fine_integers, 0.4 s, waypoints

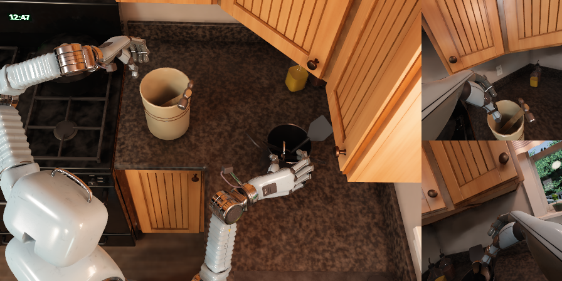R 646 -182 327, 72 53 -44, 67 -70 25, 59, tips 16 51 128, 25 127 127, 6 127 127, -11 128 123, -28 130 106. L 511 287 433, 19 -37 -91, -89 -46 0, 45, tips 16 -58 127, 25 -120 127, 6 -120 128, -11 -120 122, -28 -124 106. Camera 38 -426 1413, 39 34 -86, 70 -71 4
64583,-18218,32683,-22611,-11123,-15456,5944,1586,5102,12789,2462,12698,12737,635,12693,12742,-1143,12786,12252,-2779,13025,10602,51088,28724,43271,24454,-14944,5375,4491,1646,-5837,12742,2472,-11968,12724,613,-11989,12757,-1115,-12027,12224,-2752,-12352,10621

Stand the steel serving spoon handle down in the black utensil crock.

58634,-19268,34597,-22603,-11159,-15411,5920,1595,5090,12790,2460,12717,12736,632,12713,12744,-1138,12765,12226,-2775,13045,10596,51083,28755,43268,24467,-14944,5380,4484,1658,-5776,12755,2470,-11985,12726,610,-11988,12757,-1110,-11976,12237,-2749,-12369,10618
